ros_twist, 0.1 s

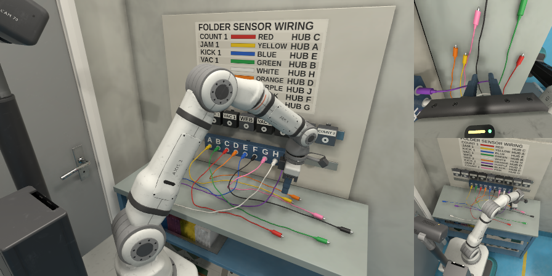R 542 -208 111, 1 15 -99, -97 -25 -5, 24. Base. Camera -228 -434 671, 73 53 -43, 58 -82 -3

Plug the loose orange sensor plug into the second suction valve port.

twist: {linear: {x: 0.166, y: -0.037, z: -0.104}, angular: {x: 0.24, y: 0.05, z: -0.65}}
gripper: {position: 0.024}
cmd_vel: {linear: {x: 0.000, y: 0.000}, angular: {z: 0.00}}
